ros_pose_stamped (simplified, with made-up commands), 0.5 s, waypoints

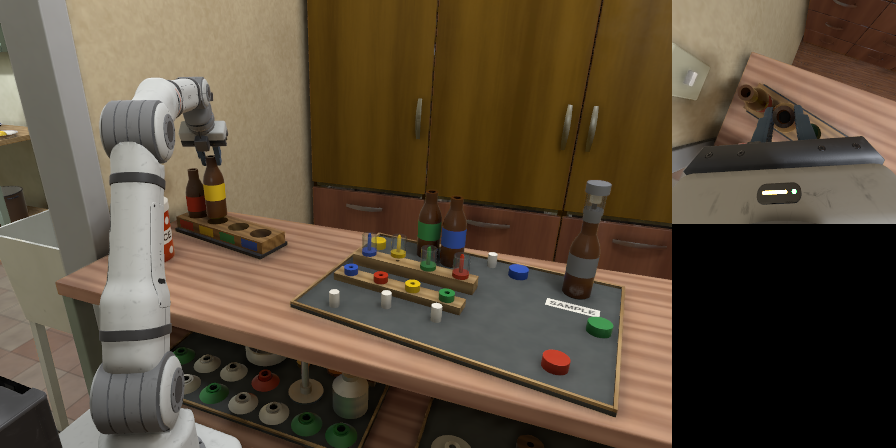R 661 295 1348, 48 23 -85, 43 -90 0, 28. Base. Camera -334 -500 1662, 85 37 -38, 39 -92 -1
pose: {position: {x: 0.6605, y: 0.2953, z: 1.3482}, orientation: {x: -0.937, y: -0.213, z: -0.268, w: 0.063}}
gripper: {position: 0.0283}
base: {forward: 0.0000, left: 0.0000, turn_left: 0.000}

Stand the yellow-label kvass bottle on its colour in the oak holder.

pose: {position: {x: 0.6598, y: 0.2945, z: 1.3438}, orientation: {x: -0.938, y: -0.213, z: -0.268, w: 0.064}}
gripper: {position: 0.0000}
base: {forward: -0.0001, left: 0.0000, turn_left: 0.000}
